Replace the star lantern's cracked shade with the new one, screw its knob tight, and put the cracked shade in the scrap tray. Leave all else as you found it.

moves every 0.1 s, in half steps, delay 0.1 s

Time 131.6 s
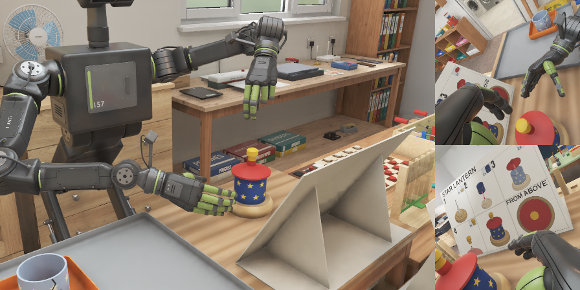C522 R500623485575533558561499421096t515487623i521606624m504607625r487607621l472605602e373609477 L525581523500600499525501597063t515492624i524414626m506415625r490460566l479460559e531551620

R451438464 L496472561e496498550
R459444468 L497478545
R466454475 L496484531
R474466482 L497492516
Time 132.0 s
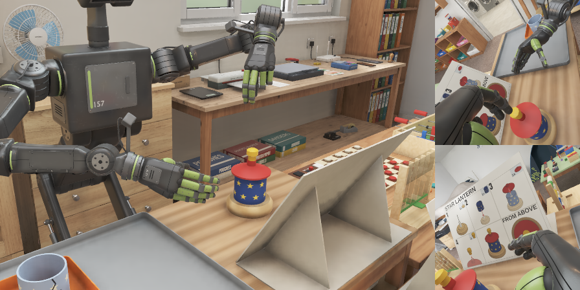C522 R491611478575533558561499421096t515487623i521606624m504607625r487607621l472605602e364595472 L524576533500600499525501597063t515492624i524414626m506415625r490460566l479461559e530552629

R482476490e487458491
R491486495e494474495 L499498501
R496494499
hold
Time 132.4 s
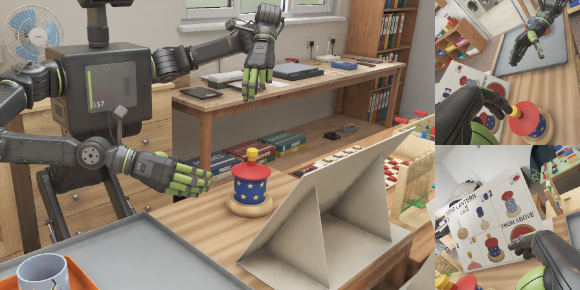C522 R489608476575533558562499421096t515487623i521606624m504607625r487607621l472605602e362590471 L524576534500600499525501597063t515492624i524414626m506415625r490460566l479461559e530552629

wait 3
R500498503 L497498500
hold
hold
L497498500
R497500503
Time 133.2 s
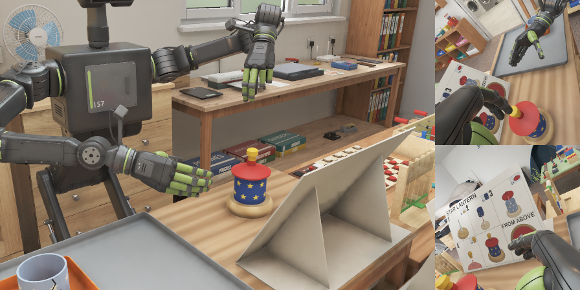C522 R489608477575533558562499421096t515487623i521606624m504607625r487607621l472605602e362590471 L524576534500600499525501597063t515492624i524414626m506415625r490460566l479461559e530552629

hold
R499498501
hold
hold
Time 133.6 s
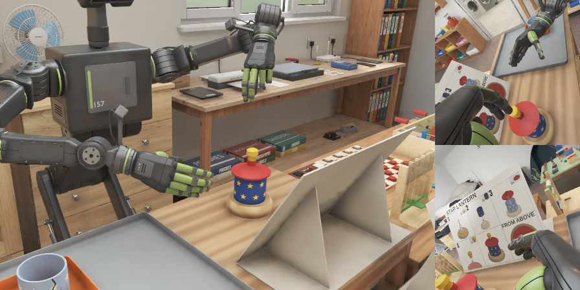C522 R489608477575533558562499421096t515487623i521606624m504607625r487607621l472605602e362591471 L524576534500600499525501597063t515492624i524414626m506415625r490460566l479461559e530552629

hold
hold
hold
hold
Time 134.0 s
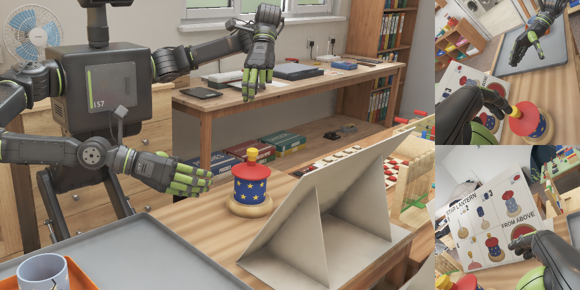C522 R489608477575533558562499421096t515487623i521606624m504607625r487607621l472605602e362591471 L524576534500600499525501597063t515492624i524414626m506415625r490460566l479461559e530552629

hold
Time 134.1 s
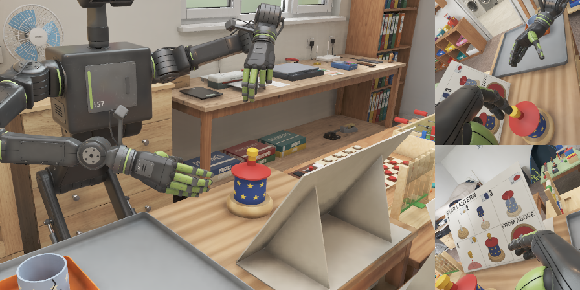C522 R489608477575533558562499421096t515487623i521606624m504607625r487607621l472605602e362591471 L524576534500600499525501597063t515492624i524414626m506415625r490460566l479461559e530552629

hold
hold
hold
hold
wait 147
done
